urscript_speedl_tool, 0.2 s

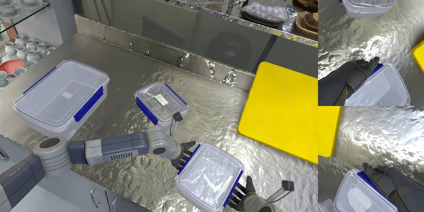R 311 743 322, -49 33 81, 54 84 -2, 11, tips 69 88 86, 29 110 119, 5 118 126, -19 112 120, -42 94 104. L 222 746 388, 91 34 -22, 19 -84 -51, 14, tips 69 -88 87, 30 -114 118, 6 -120 125, -19 -115 119, -42 -97 103. Camera 843, 7 76 65, 100 -9 0

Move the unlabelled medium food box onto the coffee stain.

speedl(in_tool([-0.028, 0.065, 0.016, 0.00, 0.00, 0.00]), a=5) # right
rq_move(228) # right
set_thumb([0.000, 0.000, 0.000]) # right
set_index([0.000, 0.000, 0.000]) # right
set_middle([0.000, 0.000, 0.000]) # right
set_ring([0.002, -0.005, -0.001]) # right
set_little([-0.001, 0.005, 0.002]) # right
speedl(in_tool([-0.032, -0.059, 0.029, 0.00, 0.00, 0.00]), a=5) # left
rq_move(220) # left
set_thumb([0.000, 0.000, 0.000]) # left
set_index([0.000, 0.000, 0.000]) # left
set_middle([0.000, 0.000, 0.000]) # left
set_ring([0.000, 0.000, 0.000]) # left
set_little([0.000, 0.000, 0.000]) # left
